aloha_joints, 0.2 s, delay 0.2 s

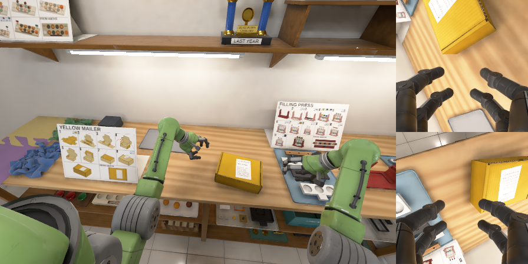R joints 21 5 75 32 75 -133 -49, 589 -286 166, 23 36 -91, 4 92 38, 49, tips 18 -33 147, 18 33 146, -18 33 147, -18 -33 146. L joints 7 -13 91 29 60 -104 -4, 613 141 164, 38 -42 -82, -72 42 -55, 52, tips 19 34 147, 18 -34 147, -18 -21 147, -18 21 146. Torso joints 710. Base. Camera 115 19 745, 72 19 -66, 26 -97 0
[0.118, -0.219, 1.594, 0.498, 1.055, -1.808, -0.072, 0.42, 0.019, 0.034, 0.147, 0.018, -0.034, 0.147, -0.018, -0.021, 0.147, -0.018, 0.021, 0.146, 0.375, 0.089, 1.304, 0.562, 1.304, -2.324, -0.856, 0.39, 0.018, -0.033, 0.147, 0.018, 0.033, 0.146, -0.018, 0.033, 0.147, -0.018, -0.033, 0.146, 0.710, 0.000, 0.000, 0.000]

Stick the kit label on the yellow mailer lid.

[0.117, -0.219, 1.594, 0.498, 1.053, -1.808, -0.071, 0.41, 0.019, 0.034, 0.147, 0.018, -0.034, 0.147, -0.018, -0.021, 0.147, -0.018, 0.021, 0.146, 0.371, 0.085, 1.305, 0.565, 1.296, -2.323, -0.853, 0.39, 0.018, -0.033, 0.147, 0.018, 0.033, 0.146, -0.018, 0.033, 0.147, -0.018, -0.033, 0.146, 0.710, 0.000, 0.000, 0.000]
